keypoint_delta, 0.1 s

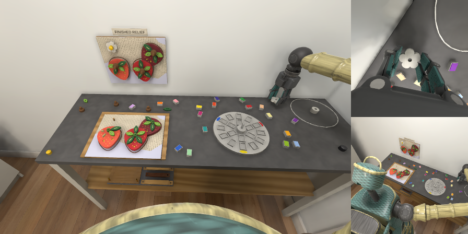R 549 561 682, 0 100 0, 37 0 -93, 47. Base. Head -8 46. Camera 612, 0 72 69, 100 0 0

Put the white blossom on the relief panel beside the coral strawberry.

R481477498502500492498500505 B500500500
